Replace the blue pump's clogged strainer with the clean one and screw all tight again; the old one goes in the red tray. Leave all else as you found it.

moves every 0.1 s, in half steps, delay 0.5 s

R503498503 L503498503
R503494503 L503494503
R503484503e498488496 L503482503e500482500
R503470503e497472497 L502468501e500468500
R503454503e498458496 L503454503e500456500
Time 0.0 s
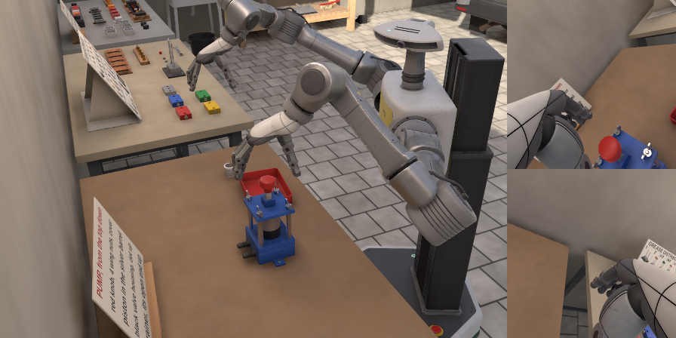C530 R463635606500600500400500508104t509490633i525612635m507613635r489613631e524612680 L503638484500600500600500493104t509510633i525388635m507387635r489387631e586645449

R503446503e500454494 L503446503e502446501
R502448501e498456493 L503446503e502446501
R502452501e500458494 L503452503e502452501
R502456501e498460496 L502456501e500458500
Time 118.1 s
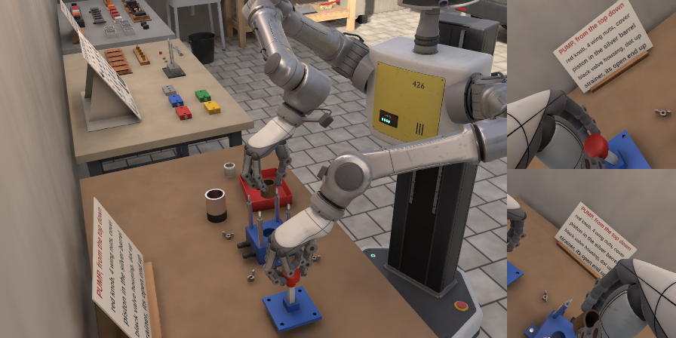C530 R502648485500600500408500461024t515527634i525562635m507571635r489561631e507573578 L512666432500600500594500535028t515472634i526428635m507428635r489453560e623601452

R494514605t500514496e479488574 Lt502466487
R496530601503502500500t500514496 Lt502467487
R498542598t500515497r500499500 Lt502467487
R498552595500502500500t500515497 Lt502467487i497520493
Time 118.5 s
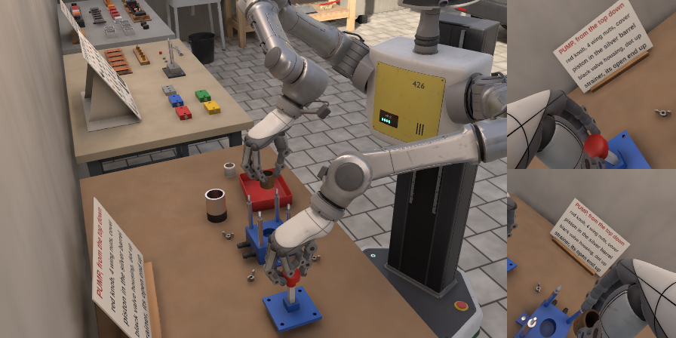C530 R502647496499600499408499461024t515527634i525562635m507571635r489561631e503569588 L512666432500600500594500535028t515472634i526428635m507428635r489453560e623601452

R496556591500502500500t499514497 Lt502467488
R496558585503504500500t499514497r500498499 Lt502467488
R498558574t499514497 Lt502467488
R500548552t499515497 Lt502466488
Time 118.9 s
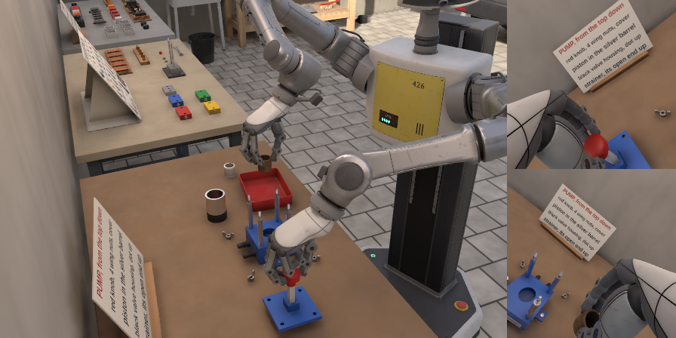C530 R501650518500600499407499462024t515527634i525562635m507571635r489561631e499566605 L512666432500600500594500535028t515472634i526428635m507428635r489453560e623601452

R500534531t499515497r500499500 Lt502466488
R501518514t499515496 Lt502466488
Rt499515496 Lt502466488
Rt499515496r500498499 Lt502466488
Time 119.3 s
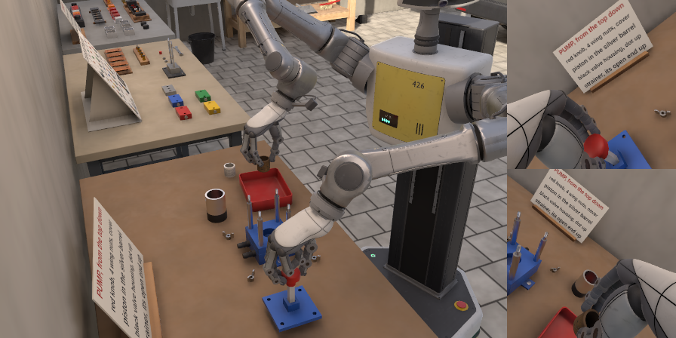C530 R500662538499600499407499464024t515527634i525562635m507571635r489561631e493569617 L512666432500600500594500535028t515472634i526428635m507428635r489453560e623601452

Rt499514496 Lt502466488i497519494
Rt499515496 Lt502466488
Rt499515497r500499500 Lt502466488
Rt499515497 Lt502466488
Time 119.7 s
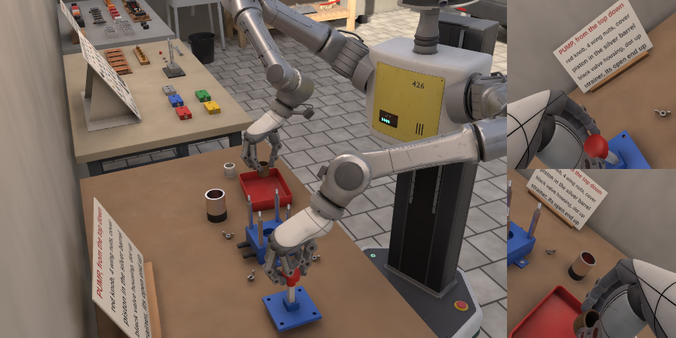C530 R499670545500600500406500465024t515527634i525562635m507571635r489561631e491572619 L512666432500600500594500535028t515472634i526428635m507428635r489453560e623601452

R503498500t499515497 Lt502466487
Rt499515496r500498499e502498494 Lt502466487
Rt499515496 Lt502466488
Rt499515496 Lt502466488
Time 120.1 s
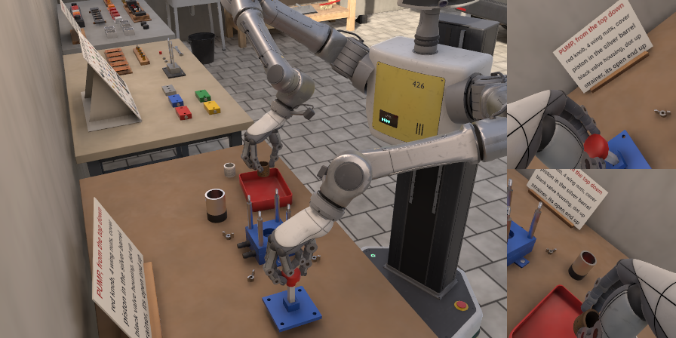C530 R499670545500600500406500465024t515527634i525562635m507571635r489561631e491572619 L512666432500600500594500535028t515473634i525428635m507429635r489453560e623601452

R500500503t499515496 Lt502466488
R500518503t499515496r500499500 Lt502466488
R502540501t498515496 Lt502466488
R502554501t498515497 Lt502466488
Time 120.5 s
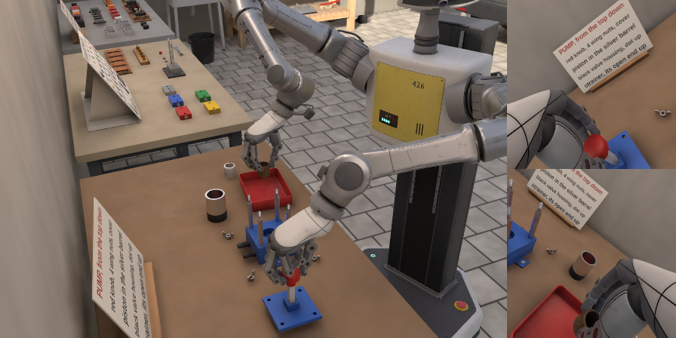C530 R500670545500600500406500465024t515527634i525562635m507571635r489561631e491572619 L512666432500600500594500535028t515472634i525428635m507429635r489453560e623601452

R502556501t498515497 Lt501466488
R502548501t498515496e487528468 Lt501466488
R502534501t498515496e492520475 Lt501466488
R503520503t498515496e494514485 Lt501466488
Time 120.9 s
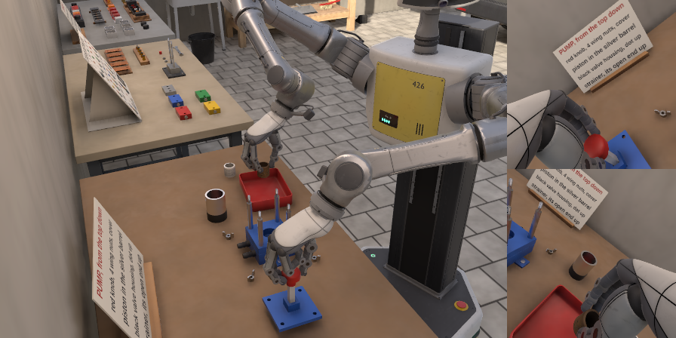C530 R500672545500600500406500465023t515527634i525562635m507571635r489561631e491572618 L512666432500600500594500535028t515472634i525428635m507429635r489453560e623601452

Rt498515496e497508495 Lt501466488
R500500503t498515496 Lt501466488
Rt498515496 Lt501466488
Rt498513497i499494498 Lt501466488
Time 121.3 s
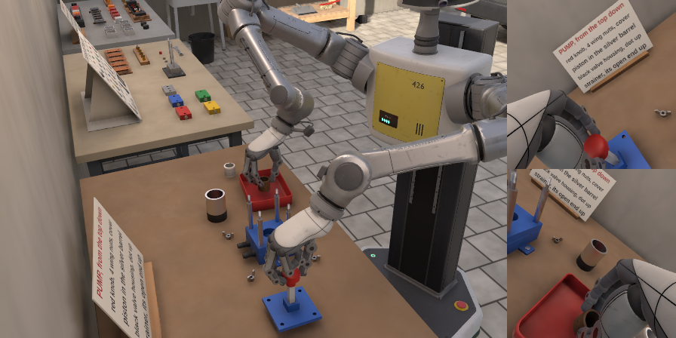C530 R499684545500600500406500465024t515527634i525562635m507571635r489561632e488579611 L511666432500600500594500535028t515473634i525428635m507429635r489453560e623601452

Rt499506499i500497499m500498499r500499500 Lt501466488
Rt500499500i500501500m500501500r500501500 Lt501466488
Lt501466488
Rm500501500r500501500 Lt501466488
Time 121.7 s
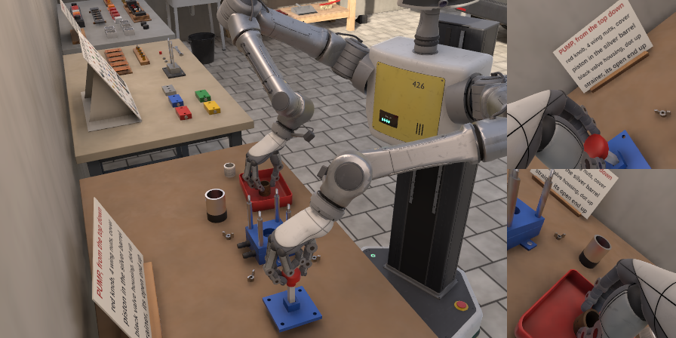C530 R500686545500600500406500465023t515527634i525562635m507571635r489561632e488580609 L512666432500600500594500535028t515473634i525428635m507429635r489453560e623601452

Rt500499500i500501500m500501500r500501500 Lt501466488
Rt500498500i500502500m500502500r500503500 Lt501466488
Rt499495500i500507500m500505500r500507500 Lt501466488
Rt499493500i500513500m500508500r500512500 Lt501466488
Rt499492500i500517500m500510500r500512500 Lt501466488
Rt499493500i500515500m500509500r500516500 Lt501466488
Rt499496500m500505500r500512500 Lt501466488
Rt500499500i500503500 Lt501466488
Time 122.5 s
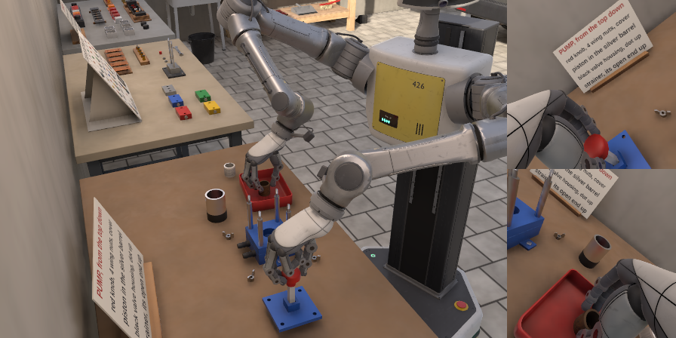C530 R499686545500600500406500465028t514524634i525565636m507573635r489563632e488580610 L512666432500600500594500535028t515473634i525428635m507429635r489453560e623601452

Rt500502500 Lt501466488
Lt501466488
Lt501466488
Lt501466488
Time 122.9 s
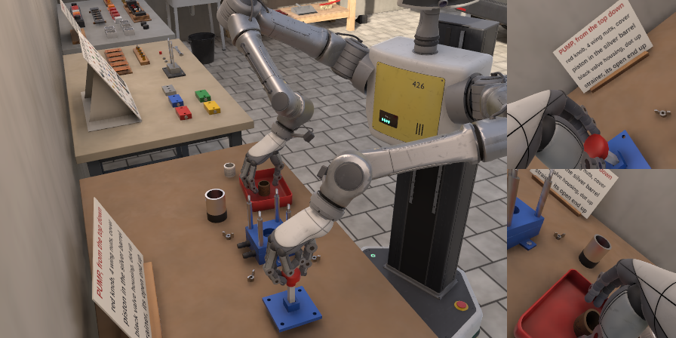C530 R499686545500600500406500465051t513516634i525582636m507584635r489578632e488580609 L512666432500600500594500535028t515473634i525428635m507429635r489453560e623601452

R502486501 Lt501466488
R502472501 Lt501466488
R503456503 Lt501466488
R502446504 Lt501466488
R497442510 Lt501466488
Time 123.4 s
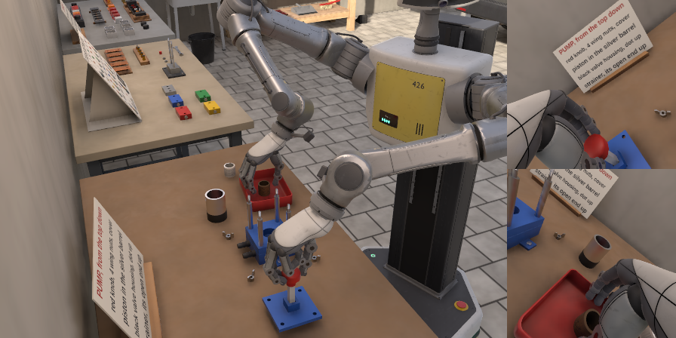C530 R499686545500600500406500465053t513516634i525585636m507586635r489586632e488580609 L512666432500600500594500535028t515473634i525428635m507429635r489453560e623601452

R489442519e509474552 Lt500466488
R472460545e502486575 Lt500466488
R454480573e494504605 Lt500466488
R442496590e494520621 Lt500466488
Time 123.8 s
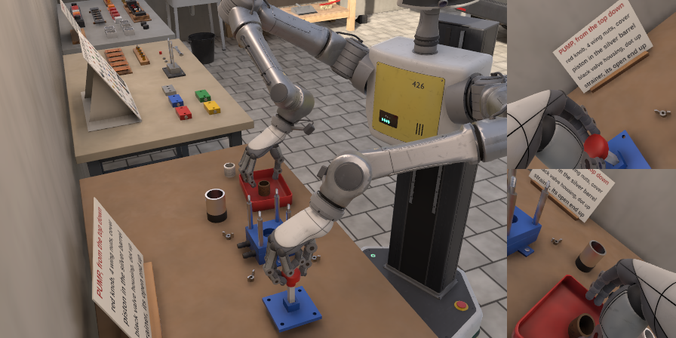C530 R500680545500600500406500465053t513516634i525585636m507586635r489586632e489577612 L512666432500600500594500535028t515473634i525428635m507429635r489453560e623601452

R440504593e499530622 Lt500466488
R443506588e505534617 Lt500466488
R446504582e512536610 Lt500466488
R456502567e514532588 Lt500466488
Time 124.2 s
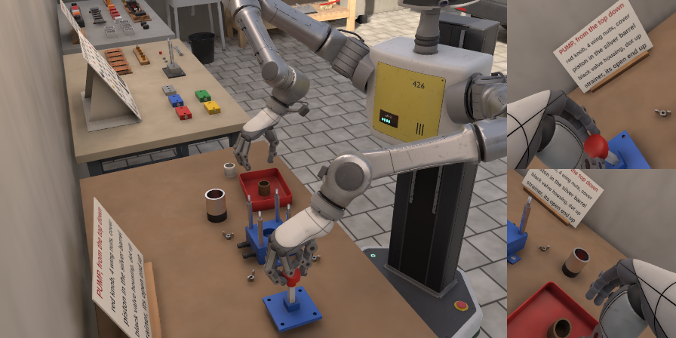C530 R495670551500600500407500464053t513516634i525585636m507586635r489586632e490572625 L512666432500600500594500535028t515473634i525428635m507429635r489453560e623601452

R470502548e512524557 Lt500466488
R486500525e506512526 Lt500466488
R495498509e500502506 Lt500466488
R502498501 Lt500466488
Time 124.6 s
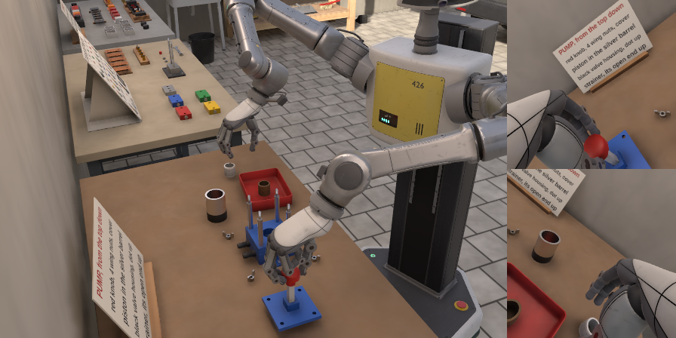C530 R482671570500600500407500464053t513516634i525585636m507586635r489586632e490578652 L511666432500600500594500535028t515473634i525428635m507429635r489453560e623601452

Lt500466488
Lt500466488
Lt500466488
R501504498 Lt500466488
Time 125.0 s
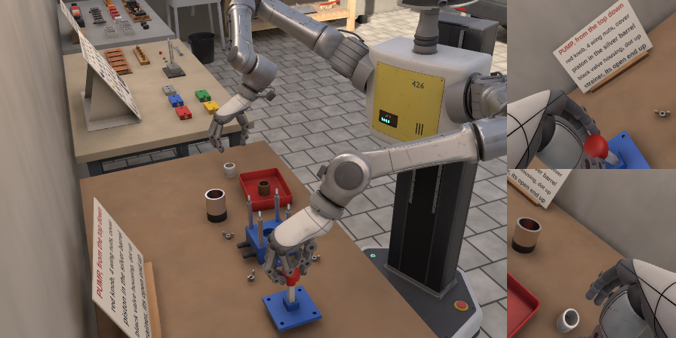C530 R476671579500600500407500464053t513516634i525585636m507586635r489586632e494583667 L511666432500600500594500535028t515473634i525428635m507429635r489453560e623601452

R496524489 Lt500466488
R491542479 Lt500466488
R491554477 Lt500466488
R493554481498502499500 Lt500466488
R498544490 Lt500466488
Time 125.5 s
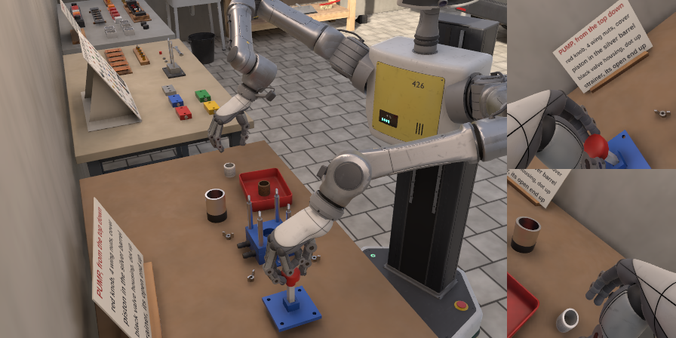C530 R476671579500600500406500465053t513516634i525585636m507586635r489586632e494583667 L511666432500600500594500535028t515473634i525428635m507429635r489453560e623601452

R501530498 Lt500466488
R503514503 Lt500466488
Lt500466488
Lt500466488
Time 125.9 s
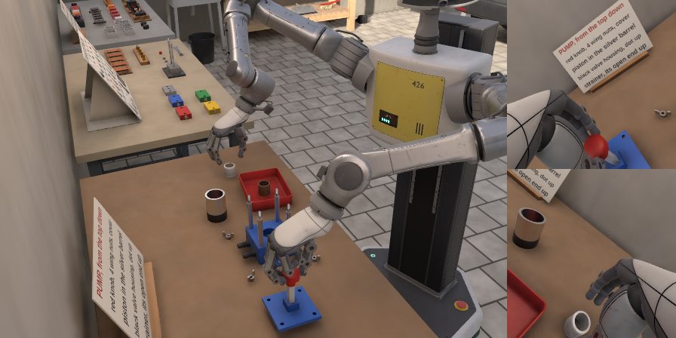C530 R474681575500600500406500465053t513516634i525585636m507586635r489586632e489584659 L511666432500600500594500535028t515473634i525428635m507429635r489453560e623601452

Lt500466488
Rt500503500i500497500m500497500r500497500 Lt500466488
Rt501505500i500495500m500495500r500495500 Lt500466488
Rt501505500i500495500m500495500r500495500 Lt500466488
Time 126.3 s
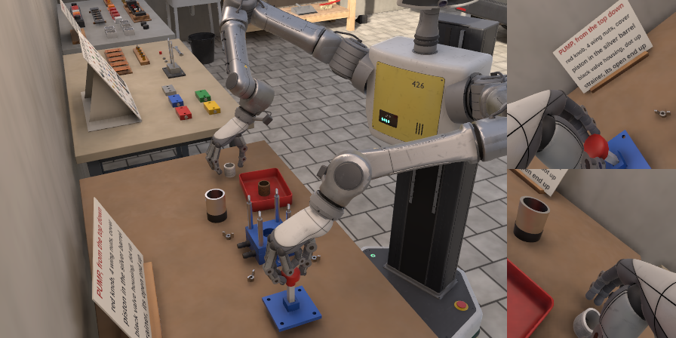C530 R474687574500600500406500465053t513516634i525585636m507586635r489586632e486586654 L512666432500600500594500535028t515473634i525428635m507429635r489453560e623601452

Rt501504500i500494500m500495500r500494500 Lt500466488
Rt501504500i500494500m500495500r500494500 Lt500466488
Rt501504500i500494500m500495500r500494500 Lt499466488
Rt501504500i500494500m500495500r500494500 Lt499466488
Rt501504500i500494500m500495500r500494500 Lt499466488
Rt501504500i500494500m500495500r500494500 Lt499466488
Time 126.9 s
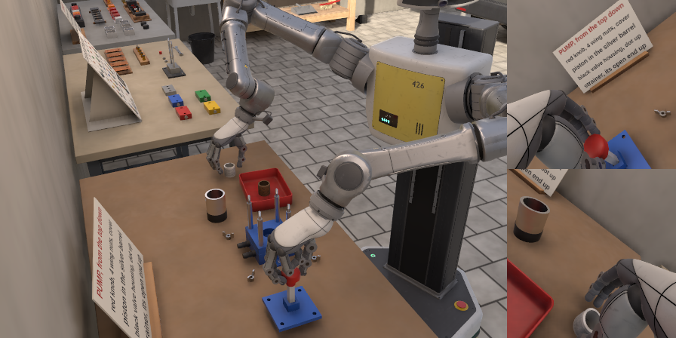C530 R474687574500600500406500465045t514520634i525581636m507581635r489581632e487586654 L511666432500600500594500535028t515473634i525428635m507429635r489453560e623601452

Rt500501500i500494500m500498500r500494500 Lt499466488
Rt500499500i500494500m500500499r500494500 Lt499466488
Ri500494500r500494500 Lt499466488
Ri500494500r500494500 Lt499466488
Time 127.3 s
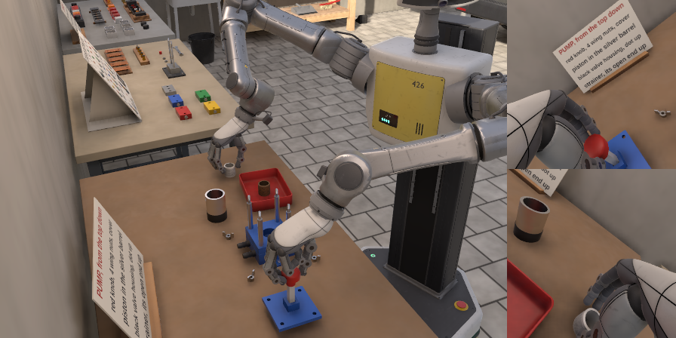C530 R474687574500600500406500465033t514525634i525573636m507575635r489574632e487586654 L511666432500600500594500535028t515473634i525428635m507429635r489453560e623601452

Rt500505499i499498499m500499500r500499500 Lt499466488
Rt501509498i499497498m500498500 Lt499466488
Rt501510498 Lt499466488
R503494500t501509498i499495498m500497499r500499499 Lt499466488
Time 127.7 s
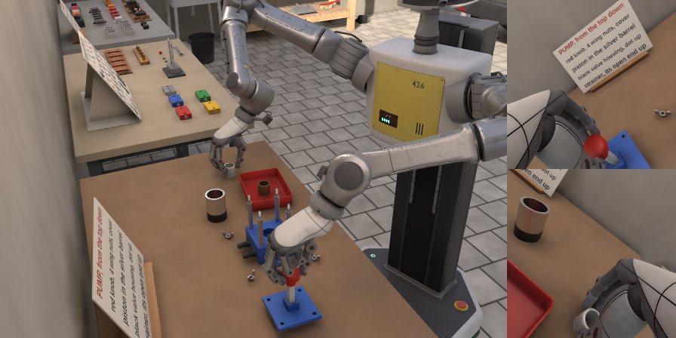C530 R474687574500600500406500465028t514526634i525566636m507573636r489566632e487586654 L511666432500600500594500535028t515473634i525428635m507429635r489453560e623601452

R503478500t500509498r500497499e506488500 Lt499466488
R503456500t500509498e513480509 Lt499466488
R504434495t500509498 Lt499466488
R506420487t500509498i499494498 Lt499466488
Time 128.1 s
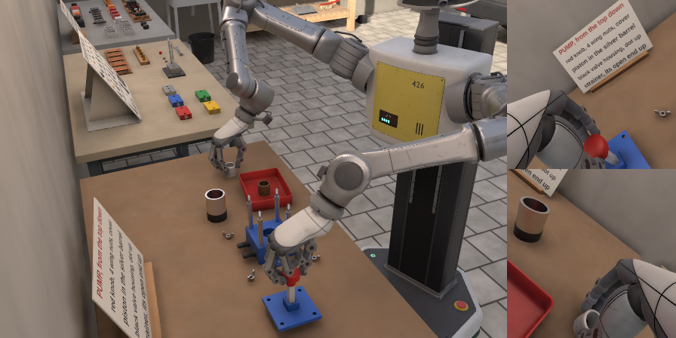C530 R474687574500600500406500465025t515527634i525563635m507572635r489563632e487586654 L511666432500600500594500535028t515473634i525428635m507429635r489453560e623601452

R514414465t500511498m500497499 Lt499466488
R522420440500498500500t500512498i499493498m499496499 Lt499466488
R529438417t500514497e502454418 Lt499466488
R532456404t500513497 Lt499466488
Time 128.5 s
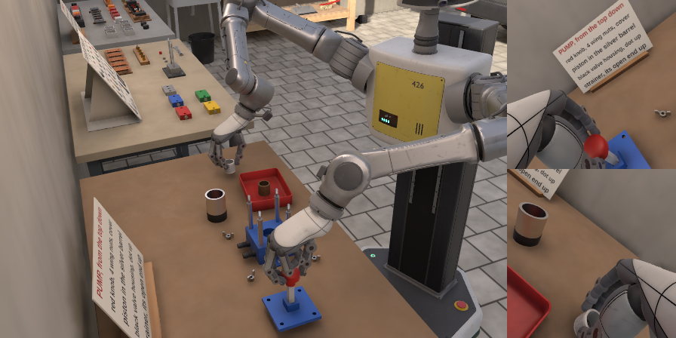C530 R474682574500600499406500465023t515528634i525563635m507572635r488562632e488584656 L511666432500600500594500535028t515473634i525428635m507429635r489453560e623601452

R534462398t500514497i499492498m500495499r500496499 Lt499466488
R536466399t500514497 Lt499466488
R536466399t500514497 Lt499466488
R536464399t499514496r501497499e517480394 Lt499466488
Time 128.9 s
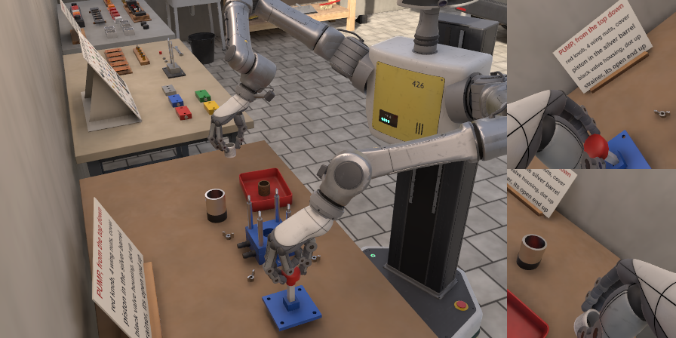C530 R476665567500600499406500465023t515528634i525563635m507572635r488562632e491578655 L512666432500600500594500535028t515473634i525428635m507429635r489453560e623601452

R533464399t499514496m500495498e523482399 Lt499466488
R533466399t499514496i499494497e523490402 Lt499466488
R534472401t499514496e525498403 Lt499466488
R533476399t499514497i499495498 Lt499466488
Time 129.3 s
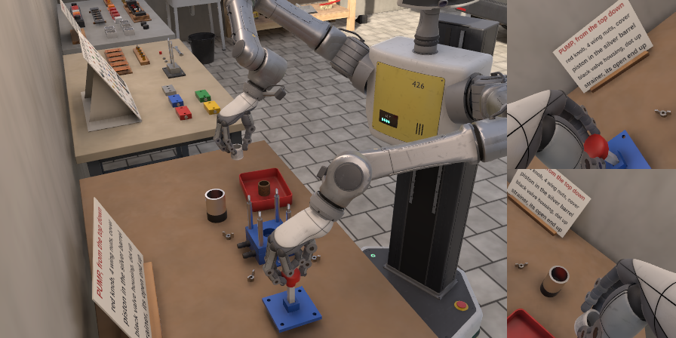C530 R483657545500600500406500465022t515529634i525561635m506572635r488562632e492570633 L511666432500600500594500535028t515473634i525428635m507429635r489453560e623601452

R533486399499498502500t499514497 Lt499466488
R534496401t499514497 Lt499466488
R532502404t499514496 Lt498466488
R530504412t498514496 Lt498466488
